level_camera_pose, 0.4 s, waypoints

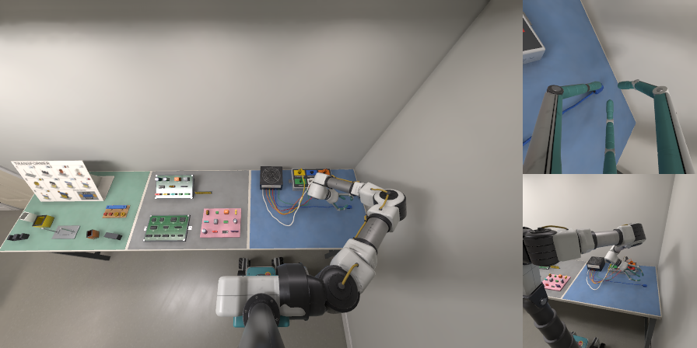R 520 1107 435, 80 60 4, 37 -44 -82, 38, tips 0 -26 199, 21 12 199, -22 13 200. Base. Camera 1199, 0 87 49, 100 1 0
R630777359580560504537456418038t500500500i500500500m500500500 B500500500

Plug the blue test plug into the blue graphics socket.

R631785356583556500529458414038t500499500m500501500
